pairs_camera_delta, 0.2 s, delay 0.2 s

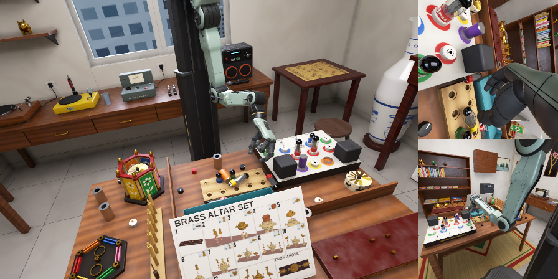R 222 72 1042, -39 89 25, 64 45 -62, 51, tips 19 21 148, 31 91 150, 8 91 150, -13 48 80. Base. Camera 818, -10 -82 -56

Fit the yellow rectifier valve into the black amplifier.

position x=-50 y=+56 z=+4 rotation rx=-10.1 ry=+9.9 rz=+8.1 grip=-1 thumb thumb_x=+0 thumb_y=+0 thumb_z=+0 index index_x=+0 index_y=+0 index_z=+0 middle middle_x=+0 middle_y=+0 middle_z=+0 ring ring_x=+0 ring_y=+0 ring_z=+0 | base forward=+0 left=+0 turn_left=+0.0
